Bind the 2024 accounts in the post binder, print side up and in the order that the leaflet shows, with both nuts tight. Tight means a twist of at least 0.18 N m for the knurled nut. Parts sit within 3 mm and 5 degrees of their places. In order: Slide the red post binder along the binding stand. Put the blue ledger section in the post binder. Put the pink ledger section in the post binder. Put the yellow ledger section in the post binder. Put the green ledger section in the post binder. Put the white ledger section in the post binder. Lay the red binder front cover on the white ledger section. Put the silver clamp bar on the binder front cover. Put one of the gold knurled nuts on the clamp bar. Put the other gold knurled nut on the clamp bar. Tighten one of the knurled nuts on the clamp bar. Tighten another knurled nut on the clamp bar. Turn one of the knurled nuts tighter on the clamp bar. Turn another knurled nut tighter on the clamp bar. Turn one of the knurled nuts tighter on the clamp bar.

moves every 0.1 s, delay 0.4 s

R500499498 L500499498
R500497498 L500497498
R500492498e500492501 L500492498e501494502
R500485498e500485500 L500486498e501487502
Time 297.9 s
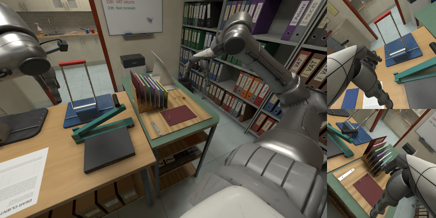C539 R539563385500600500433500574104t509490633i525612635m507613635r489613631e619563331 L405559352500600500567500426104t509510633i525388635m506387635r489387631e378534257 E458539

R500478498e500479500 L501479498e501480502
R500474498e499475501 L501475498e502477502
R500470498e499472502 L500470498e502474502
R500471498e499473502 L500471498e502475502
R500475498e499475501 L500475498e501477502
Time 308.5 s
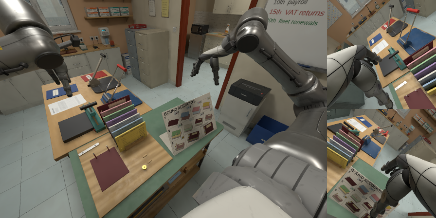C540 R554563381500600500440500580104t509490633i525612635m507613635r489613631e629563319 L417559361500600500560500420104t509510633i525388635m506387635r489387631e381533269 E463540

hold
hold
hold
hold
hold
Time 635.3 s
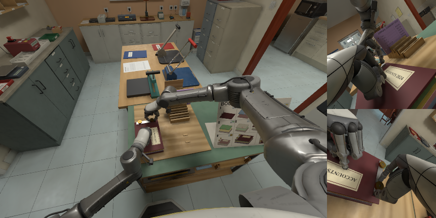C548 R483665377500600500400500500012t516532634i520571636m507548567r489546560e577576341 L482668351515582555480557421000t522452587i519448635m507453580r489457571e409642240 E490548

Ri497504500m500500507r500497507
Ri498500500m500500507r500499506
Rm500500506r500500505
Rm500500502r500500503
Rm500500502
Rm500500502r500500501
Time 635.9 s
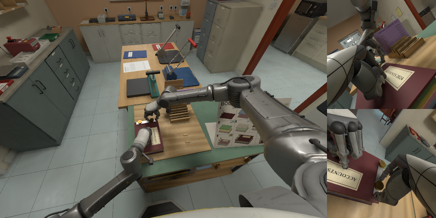C548 R483665377500600500400500500020t515526634i517577635m507548574r489543567e577576341 L482668351515582555480557421000t522452587i519448635m507453580r489457571e409641240 E490548

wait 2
R500491498t499496501i499504500 L500490499
R501482498t499495501i499505500 L500481499
R503476497500501500500e506485503 L500476498
R507474495500503500500t500498500i500502500e511483502 L498476497
R517473492500507500500e524481498 L492474493
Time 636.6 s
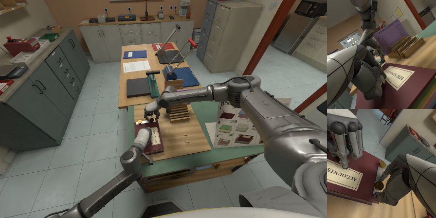C548 R483665377500600500400500500020t514526634i517576635m507547580r489544571e577576341 L482668350515582555480557420000t522452587i519448635m507453580r489457571e409641240 E490548

R526472487500511501500e536481493 L484473489
R531471484500513501500e542485488 L477474483
R532471483499513500500e541489485 L471476479
R532472483499513500500 L468477478
R532472484499513500500 L467477478
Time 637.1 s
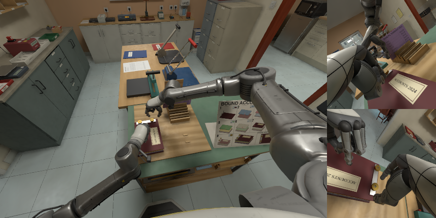C548 R489652375500600501400500508027t514521634i516581636m507547580r489544571e585568341 L480655349515582555480557421000t522452587i519448635m507453580r489457571e404639242 E490548

R533472484499513500500 L467477478e467478482
R533472484499513500500 L468477478e466475482
R533472484500513500500 L468477477e468473480
R531474485500512499500 L470478479
R520483490499508499500 L481486487
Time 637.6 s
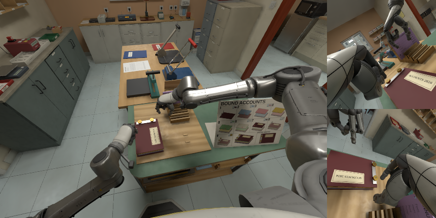C548 R505637368500600500405500531027t514521634i516581636m507547580r489544571e607562333 L464643338515582555480557421000t522452587i519448635m507453580r489457571e388631235 E490548

L493495495
hold
R500501501500500500500
R500500499
hold
